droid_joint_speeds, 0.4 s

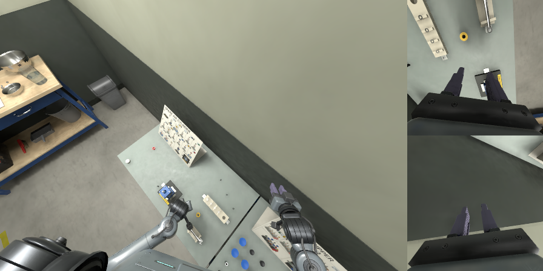R joints -38 12 11 136 -20 -51 26, 363 -300 394, 71 0 -71, 0 100 -1, 30. L joints -30 15 -38 106 27 -72 48, 161 114 162, 0 0 -100, -56 83 0, 50. Torso joints 781. Base. Head 15 64. Camera 220 16 1073, 42 11 -90, 26 -97 0

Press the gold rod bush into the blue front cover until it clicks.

[0.00, 0.00, 0.00, 0.00, 0.00, 0.00, 0.00, 0.68, 0.32, 0.07, -0.40, -0.41, -0.40, 0.13, -0.46, 0.47, 0.000, 0.000, 0.000, 0.000, 0.00, 0.00]
